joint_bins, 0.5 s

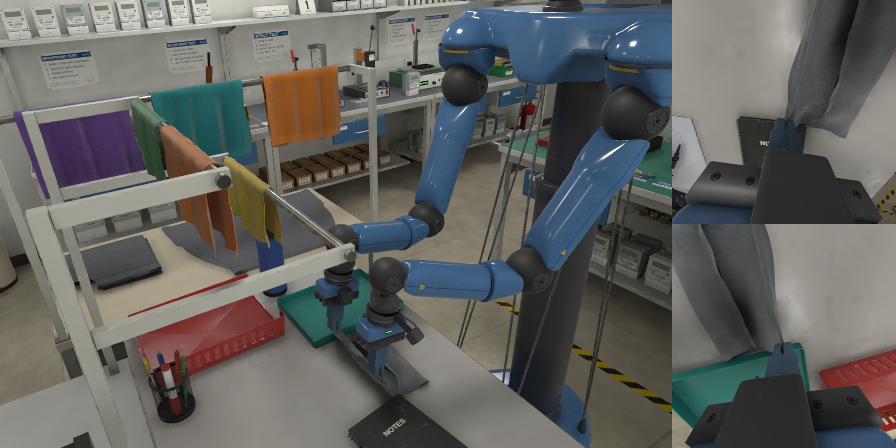R joints -9 17 91 -2 -100 -78, 562 -143 87, 14 -1 -99, 99 -5 14, 2. L joints -21 24 82 -2 -98 -73, 575 38 89, 14 -1 -99, -99 5 -14, 2. Torso joints 675. Base. Camera 1057 674 834, -48 -76 -45, -83 56 -5

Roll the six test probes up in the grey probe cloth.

123 104 168 124 126 131 1 121 103 172 122 123 132 14 128 128 128 128
